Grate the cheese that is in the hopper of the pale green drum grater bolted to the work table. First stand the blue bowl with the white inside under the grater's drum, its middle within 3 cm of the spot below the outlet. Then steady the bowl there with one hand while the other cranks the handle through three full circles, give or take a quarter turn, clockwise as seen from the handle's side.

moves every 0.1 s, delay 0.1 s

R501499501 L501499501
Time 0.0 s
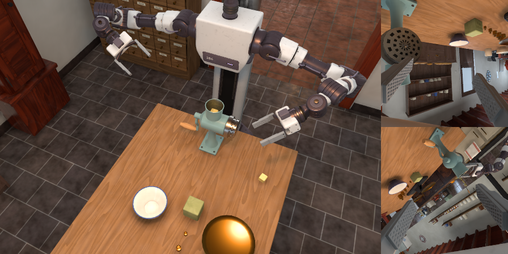C553 R446712497570538439571459557104e412716593 L563732417413545480508473404104e666720474

hold
L500500500500500501500
L498500498501499502500
L497500496502499503500e498504498
R500500501 L496500494503499505500e496508496
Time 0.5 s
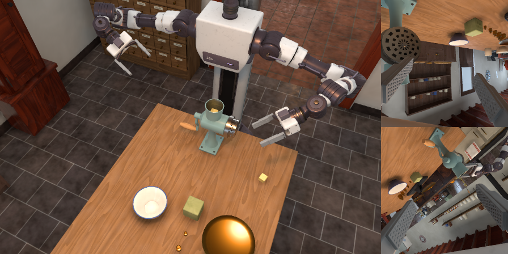C553 R446711497570538439571459557104e412716593 L562732417412544480509474404104e666720474

L494501493503499506500e495511496
L492502491504498507500e494512495
L490502489505498508500e492513493
L487503488506499509500e490515491
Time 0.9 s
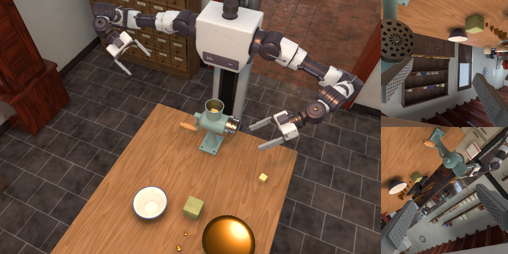C553 R446712497570538439571459557104e412716593 L559733413409537480513480403104e664724473

L484503487506499510500e487516488
L481504486506499510500e485517487
L477504485506499510500e483517485
L473505485507500510500e480515482
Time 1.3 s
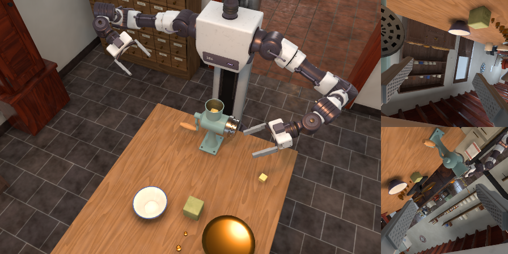C553 R446712497570538439571459557104e412716593 L552735407405526482516491402104e659730469

L470506485507500509500e478514480
L466507486506501508500e476512479
L462507487506502507500e473510476
L459506488505502506500e471506475
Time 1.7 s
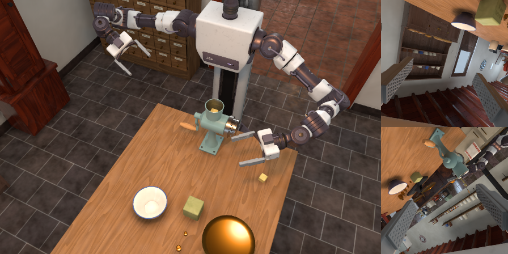C553 R446712497570538439571459557104e412716593 L539738401402516486515502401104e651735461

L457507489505503505500e469503474
L455507491503503503500e468498473
L455507492502503502500e468494473
L455506493501503500500e467490473
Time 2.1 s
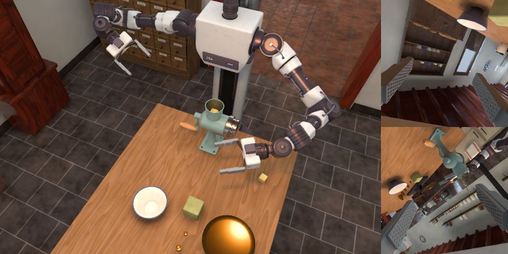C553 R446712497570538439571459557104e412716593 L521741396401511491510508401104e639737450

L458506494500503498500e467486474
L460504494498503497500e467481475
L464504494496503496500e468480478
L468503493495502495500e470477480
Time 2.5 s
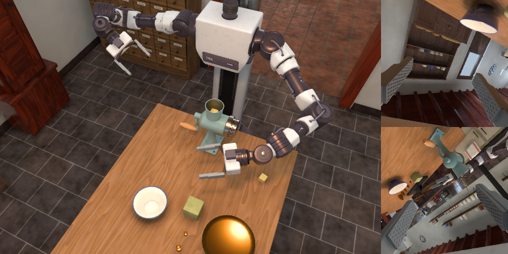C553 R446712497570538439571459557104e412716593 L504743393401514496505508400104e626731440

L472502491494502494500e471475482
L477500489493501494500e474471484
L481499488493501494500e475473487
L486497488492500494500e478474489
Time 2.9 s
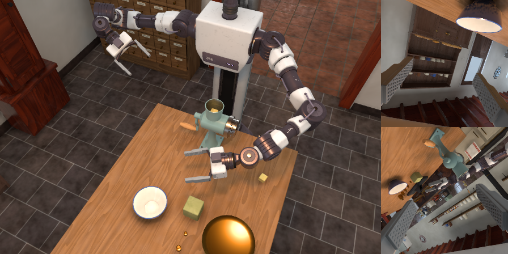C553 R446712497570538439571459557104e412716593 L493744389402521497502499400104e614721433

L489496488492500494500e481475492
L493495487492499494500e483476493
L495494487493500495500e484479495
L497494488493500496500e486482496
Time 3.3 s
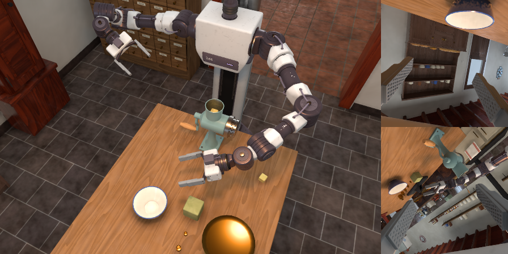C553 R446712497570538439571459557104e412716593 L488743384404528495502488401104e607711429

L498495490494499497500e488485496
L500494492496499497500e491488497
L501496495497499498500e494491499
L501497497498500499500
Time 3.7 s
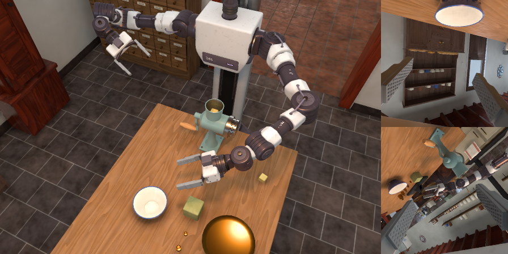C553 R446712497570538439571459557104e412716593 L487741380406532492501481402104e603704428

hold
hold
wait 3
L503499501
hold
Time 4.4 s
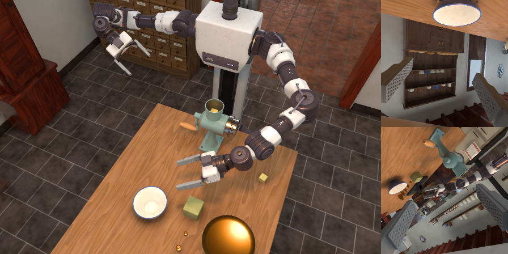C553 R446712497570538439571459557104e412716593 L487741379406533492501479402104e602703428

L503498501
hold
hold
hold
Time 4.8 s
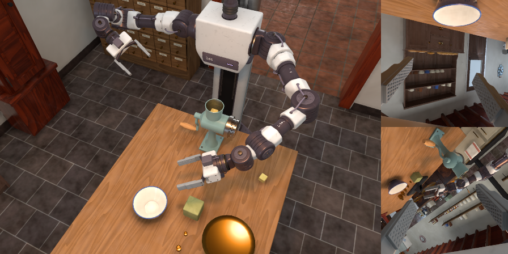C553 R446712497570538439571459557104e412716593 L487740379406533492501479402104e603703428

L497507503498501496493
L492515505496501491481
L487523507494502486500
L484527508492503483476
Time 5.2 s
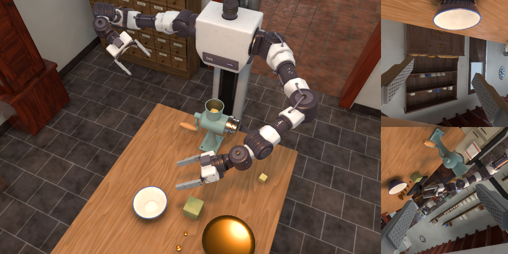C553 R446712497570538439571459557104e412716593 L486743380408538492499477403098e601701428

L483529508492503482500
L484530508492503482481
L485530508492503482500
L485528507491503482486
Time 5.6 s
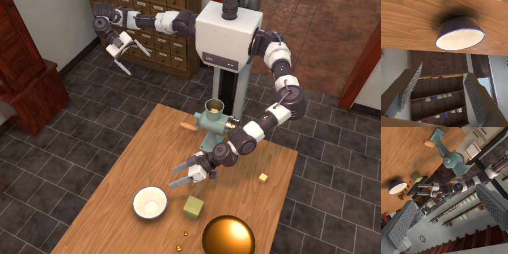C553 R446712497570538439571459557104e412716593 L479755383419558491488468406069e587696427

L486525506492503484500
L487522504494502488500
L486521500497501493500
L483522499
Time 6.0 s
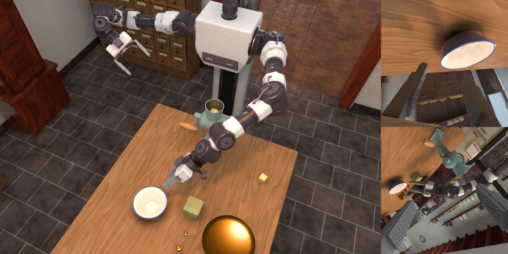C553 R446712497570538439571459557104e412716593 L473766385432573487477462410055e572693429

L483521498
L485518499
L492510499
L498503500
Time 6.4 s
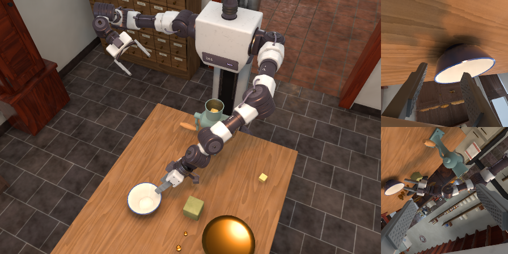C553 R446712497570538439571459557104e412716593 L465775384434574487475463411055e561700431

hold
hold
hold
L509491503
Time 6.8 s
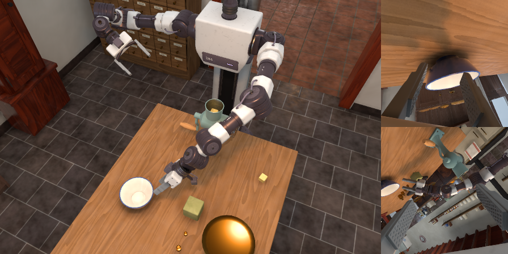C553 R446712497570538439571459557104e412716593 L465776384434574487476462411055e560701432

L519482505
L532475507499503499500
L541477510499508497500
L547481512498512495500
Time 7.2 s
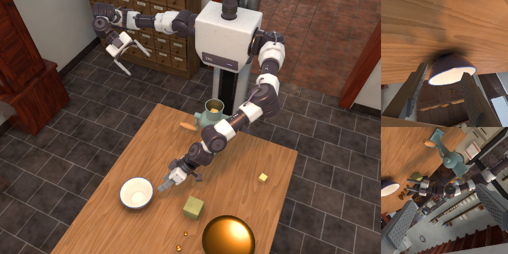C553 R446712497570538439571459557104e412716593 L471770385435574487474462411055e568695429

L551485513498514494500
L552488514498515493500
L552489513498515493500
L553489514498515493500e531483503
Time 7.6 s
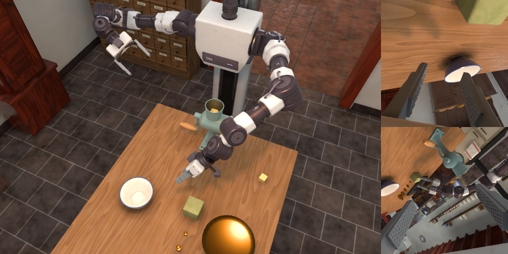C553 R446712497570538439571459557104e412716593 L490764390439579495457462418055e584685429

L553488513498515493500
R502499501 L550488513498515494500
L546489512498514494500
L539492510499511495500
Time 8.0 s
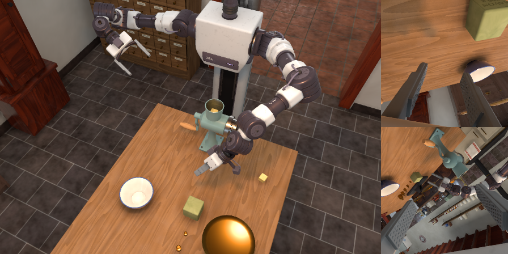C553 R446712497570538439571459557104e412716593 L510759395446584504438464430055e597677431

L531494507499509496500
L519497504500505497500
hold
hold
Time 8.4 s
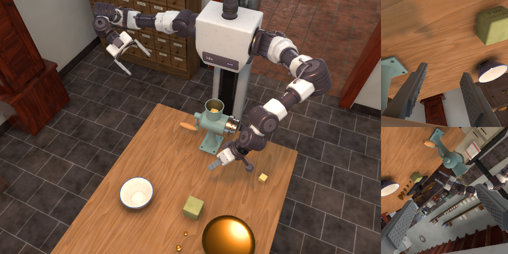C553 R446712497570538439571459557104e412716593 L522757398451587509428466439055e604673433

L501499501
hold
hold
R501500500501501499500
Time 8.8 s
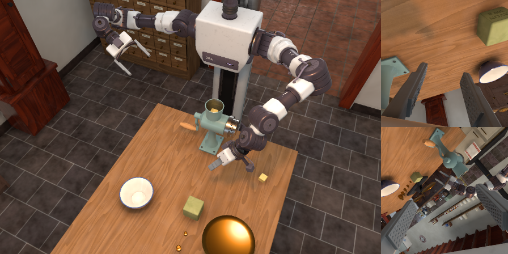C553 R446712497570538439571459557104e412716593 L522757398452587509428467439055e603672433

R499501498502502497500
R497503495503504494500e499505497
R495506492505506492500e500510495
R494508489506507490500e499511493
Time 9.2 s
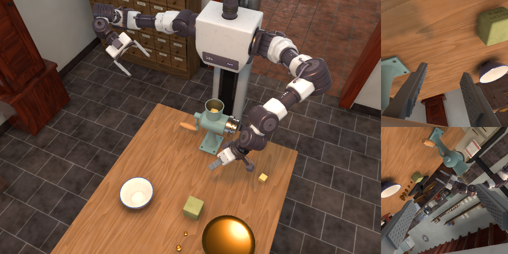C553 R445712496570537439571454554104e412717593 L523757398452587509428467439055e603672433

R493509487508508488500e499512491
R493511484510509485500e499515488
R494514480512509483500e500518485
R495517476513509481500e499519481
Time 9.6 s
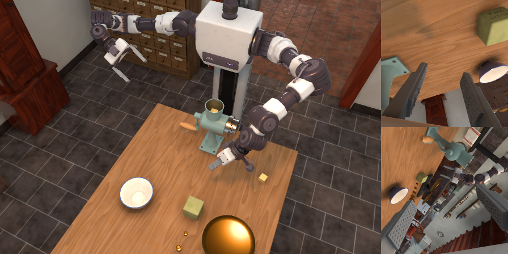C553 R442716490569532435567437540104e412723589 L523757398452587509428467439055e603672433

R498519473515510480500e499519479
R501522469517510479500e500521475
R505523466519509479500e499519469
R509525462520508478500e499518463
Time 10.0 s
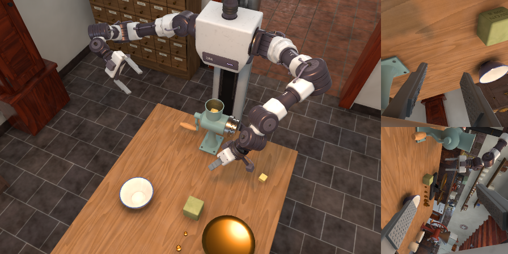C553 R440724479569527432550415517104e412731581 L522757398452587509428467439055e603672433

R514526459522507478500e500515459 Le499505499
R520526457524506480500e500512456
R525527456526506482500e500507452
R530527455527505484500e502503449
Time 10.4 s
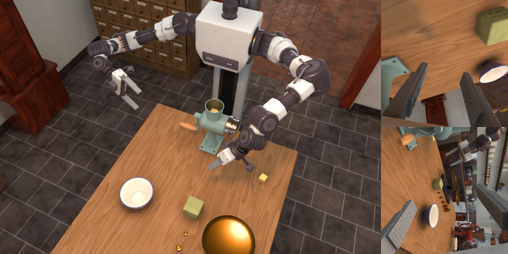C553 R445735463571526434522404485104e412737566 L522757398452587509428467439055e604673433

R533527456527505487500e503498447 L501499501
R535527458528506490500e504493446
R535526461529507493500e505487446
R533526464529508497500e506480447
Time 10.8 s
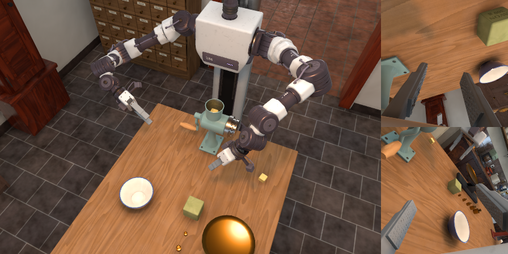C553 R458746445572536441501414449104e413737546 L522757398452587509428467439055e604673433

R529525468527509501500e508476448
R524524471525510504500e510472450
R516522474523512507500e511468454
R509520476521514510500e513466457
